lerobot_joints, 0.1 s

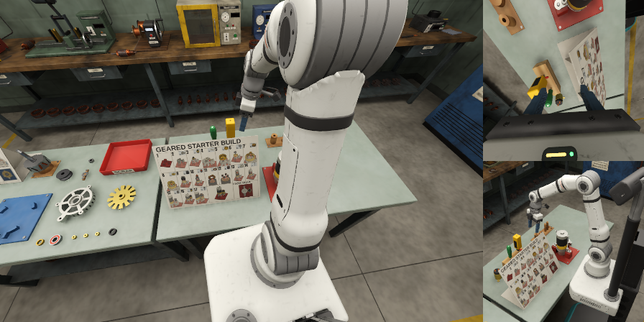R joints 7 12 112 12 53 99, 521 -18 314, 7 16 -98, -92 39 0, 66. Torso joints 559. Base. Head -15 53. Camera -5 131 782, 58 -15 -80, -26 -97 0
{"j1.pos": 6.9, "j2.pos": 12.4, "j3.pos": 112.0, "j4.pos": 12.3, "j5.pos": 53.5, "j6.pos": 98.6, "grip.pos": 60, "t1.pos": 559.1, "forward.pos": 0.0, "left.pos": 0.0, "turn_left.pos": 0.0, "pan.pos": -14.9, "tilt.pos": 53.0}

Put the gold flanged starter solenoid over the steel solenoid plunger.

{"j1.pos": 0.1, "j2.pos": 17.3, "j3.pos": 108.0, "j4.pos": 12.7, "j5.pos": 50.9, "j6.pos": 105.3, "grip.pos": 60, "t1.pos": 559.1, "forward.pos": 0.0, "left.pos": 0.0, "turn_left.pos": 0.0, "pan.pos": -14.9, "tilt.pos": 53.0}
